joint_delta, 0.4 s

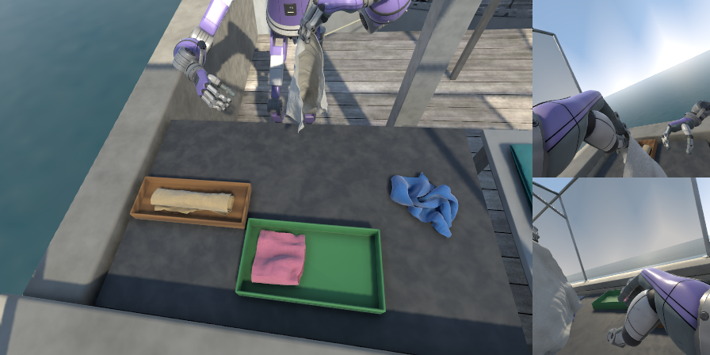R joints 63 35 -15 92 86 -47 14, 628 -141 1013, 16 85 -51, 93 4 36, 50, tips 14 15 124, 21 79 125, 4 79 125, -13 80 121. L joints 108 25 -20 66 92 -81 -23, 633 103 1237, 14 -59 -79, -47 67 -58, 0, tips 13 -39 125, 22 -49 125, 3 -47 126, -13 -47 122. Torso joints 397. Base. Camera 1306 151 1647, -51 -17 -85, -15 98 -11

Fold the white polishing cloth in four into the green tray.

R522477490459517488478501t500500500i500500500m500500500r500500500 L556461502363552412342500t505472487i497516493m502508495r500500500
